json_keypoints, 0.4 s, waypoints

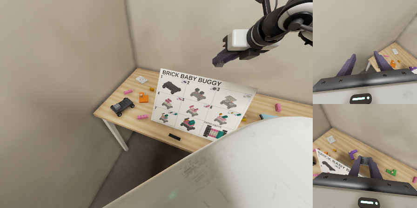R 402 -473 328, 61 -31 -73, -44 -90 1, 30. L 477 201 493, 74 4 -67, 21 -96 17, 72. Base. Head -27 49. Camera 139 -35 541, 59 -30 -75, -45 -89 0
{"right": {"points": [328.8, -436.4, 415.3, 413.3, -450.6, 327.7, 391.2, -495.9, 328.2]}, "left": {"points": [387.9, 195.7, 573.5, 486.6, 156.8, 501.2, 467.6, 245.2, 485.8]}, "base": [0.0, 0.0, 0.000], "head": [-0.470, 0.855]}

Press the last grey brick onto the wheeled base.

{"right": {"points": [385.4, -321.1, 411.3, 468.0, -324.9, 323.8, 464.7, -344.7, 323.8]}, "left": {"points": [388.1, 195.9, 573.4, 486.8, 156.9, 501.0, 467.8, 245.3, 485.5]}}
